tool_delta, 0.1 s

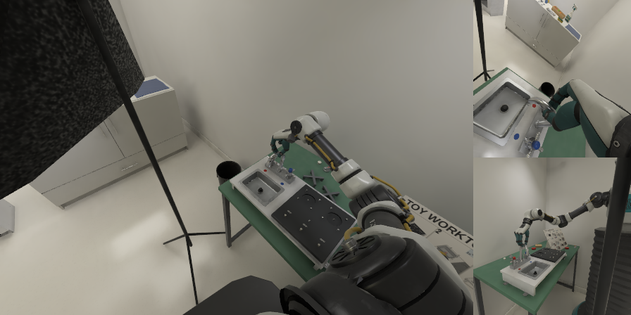R 183 545 594, -1 100 -2, -68 1 73, 10, tips 21 36 123, 18 62 125, 6 59 124, -10 43 56, -22 41 51. Base. Head -30 44. Camera 1569, 0 69 72, 100 0 0

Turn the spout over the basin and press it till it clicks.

R499499502502500501501t500497500i499501500m500501500r500500500l501499501 B500500500 E501500
